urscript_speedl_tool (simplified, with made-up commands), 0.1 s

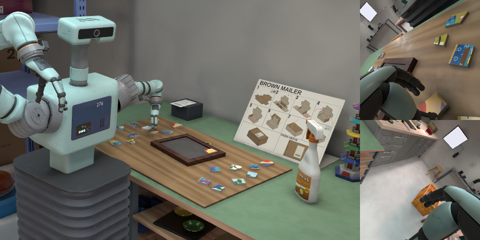R -310 368 1179, 0 100 0, 79 0 -61, 81, tips 13 -10 103, 18 89 104, 3 90 105. L -93 826 2321, 0 100 0, -12 1 99, 42, tips 13 -12 104, 17 -66 105, 4 -66 105. Base. Camera 874, 2 32 95, 100 -5 0

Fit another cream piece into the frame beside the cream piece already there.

right: speedl(in_tool([0.000, 0.000, 0.000, 0.00, 0.00, 0.00]), a=5)
right: rq_move(0)
right: set_thumb([0.000, 0.000, 0.000])
right: set_index([0.000, 0.000, 0.000])
right: set_middle([0.000, 0.000, 0.000])
left: speedl(in_tool([-0.010, 0.001, 0.040, 0.00, 0.00, 0.00]), a=5)
left: rq_move(121)
left: set_thumb([0.000, 0.000, 0.000])
left: set_index([0.000, 0.000, 0.000])
left: set_middle([0.000, 0.000, 0.000])
set_base([0.000, 0.000, 0.00])
